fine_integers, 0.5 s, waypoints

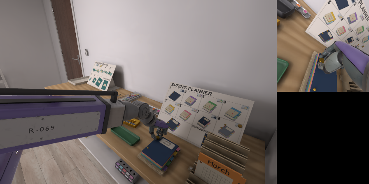R 661 93 54, 2 -9 -100, 99 12 1, 12, tips 16 35 121, 24 61 122, 6 62 122, -8 29 65, -17 31 56. Base. Camera 321 -305 517, 46 80 -38, 87 -49 1
66082,9262,5402,20345,22938,-753,1181,1556,3464,12128,2355,6096,12218,550,6195,12241,-817,2855,6482,-1666,3122,5625,0,0,0

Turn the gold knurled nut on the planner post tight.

66482,9237,5540,29387,9315,-1381,27,1655,4991,11516,2242,5450,12043,579,5324,11872,-837,2855,6328,-1666,3042,5769,-2,-1,0
